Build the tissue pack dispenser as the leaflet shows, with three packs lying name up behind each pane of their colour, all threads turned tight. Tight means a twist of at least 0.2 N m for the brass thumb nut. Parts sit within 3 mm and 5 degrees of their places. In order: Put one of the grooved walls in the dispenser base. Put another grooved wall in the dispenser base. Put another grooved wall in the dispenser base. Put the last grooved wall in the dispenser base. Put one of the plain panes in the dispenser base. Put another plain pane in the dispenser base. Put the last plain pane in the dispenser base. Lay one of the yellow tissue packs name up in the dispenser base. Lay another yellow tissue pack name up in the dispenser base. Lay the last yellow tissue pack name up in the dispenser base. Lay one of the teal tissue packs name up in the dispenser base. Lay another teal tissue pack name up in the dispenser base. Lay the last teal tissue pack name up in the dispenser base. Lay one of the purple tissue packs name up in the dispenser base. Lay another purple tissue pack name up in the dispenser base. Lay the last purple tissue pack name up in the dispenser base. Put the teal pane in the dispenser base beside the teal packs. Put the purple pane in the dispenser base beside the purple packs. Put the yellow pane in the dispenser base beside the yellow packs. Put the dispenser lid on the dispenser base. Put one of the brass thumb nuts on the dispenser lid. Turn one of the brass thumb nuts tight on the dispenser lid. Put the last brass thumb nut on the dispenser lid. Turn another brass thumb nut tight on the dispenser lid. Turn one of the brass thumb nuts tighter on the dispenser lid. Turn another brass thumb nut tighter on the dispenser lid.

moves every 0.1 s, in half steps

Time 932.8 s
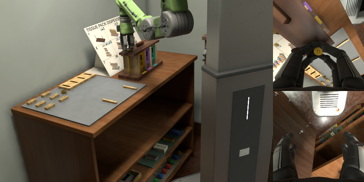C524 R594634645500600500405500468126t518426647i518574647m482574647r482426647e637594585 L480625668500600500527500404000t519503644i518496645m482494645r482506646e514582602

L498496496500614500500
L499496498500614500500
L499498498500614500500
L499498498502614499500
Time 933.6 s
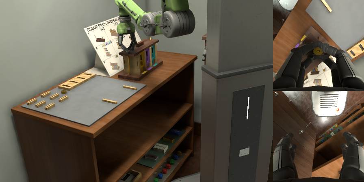C524 R594634645500600500405500468126t518426647i518574647m482574647r482426647e637594585 L480625668500600500400500492000t519502645i518495645m482497645r482503645e515577601

L498496496500614500500t499495498e498498501
L498498496500614500500e500502500
L498496496501614502500
Re500498500 L498496496501614502500m500510495r500489495e500500500
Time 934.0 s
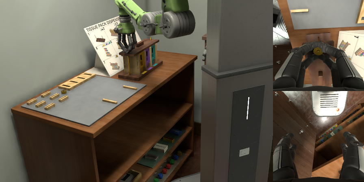C524 R594634645500600500405500468126t518426647i518574647m482574647r482426647e637594585 L480625668500600500426500567000t519502645i518495645m482497645r482503645e515576601

L498496496500614500500e498504501
L498496496500614500500i500511495
L498498496500614500500
L498496496502614499500
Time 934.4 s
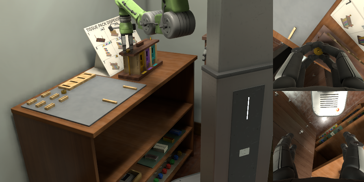C524 R594634645500600500405500468126t518426647i518574647m482574647r482426647e637594585 L480625668500600499500501600000t519503645i518496645m482498645r482504646e515575601

L499496498502614499500
L499498498501614502500
L499496498501614502500t500494497
L499496498500614500500r500487494
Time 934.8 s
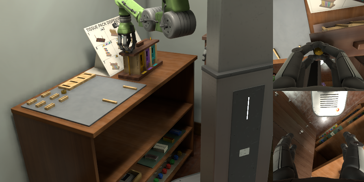C524 R594634645500600500405500468126t518426647i518574647m482574647r482426647e637594585 L480625668500600500573500568000t519503645i518497645m482498645r482505646e515572600

L499496498502614499500
L499496498502606499500i500511495
L499498498500568500500
hold
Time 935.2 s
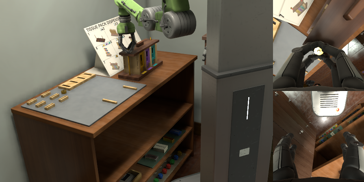C524 R594634645500600500405500468126t518426647i518574647m482574647r482426647e637594585 L480625668500600500600500506000t519503645i518496645m482498645r482505646e515571600

L501498497500504500500
hold
Lt499495498i500509496m500508497r500489495
Lt499499499i500504497m500503498r500494496
Lt499507501i500495500m500494501r500504499
Lt499512501i500488501m500487501r500510500
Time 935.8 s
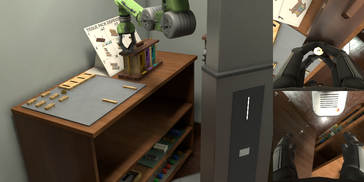C524 R594634645500600500405500468126t518426647i518574647m482574647r482426647e637594585 L480625668500600500600500504000t519504645i518496645m482497645r482505646e515571600

Lt500513502i500487502m500486502r500512501
Lt500510501i500489501m500488501r500511501
L501498497t500504501i500496501m500495501r500505501
Lt500500499m500499500r500501500
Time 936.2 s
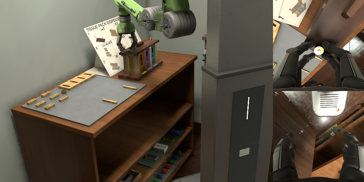C524 R594634645500600500405500468126t518426647i518574647m482574647r482426647e637594585 L480624668500600500600500504018t519517647i518483647m482484646r482517646e515571600

Lt500499500i500501500r500499500
Lt500499500m500501500
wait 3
L500484500t500502500i500498500m500498500r500502500
L499470498
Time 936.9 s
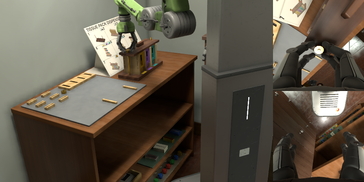C524 R594634645500600500405500468126t518426647i518574647m482574647r482426647e637594585 L480622668500600500600500504018t518517647i518483647m482483647r482517647e515571600

L487462493501490502500
L472466485500478500500e488502504
L453480477500460500500
L436498469500448500500
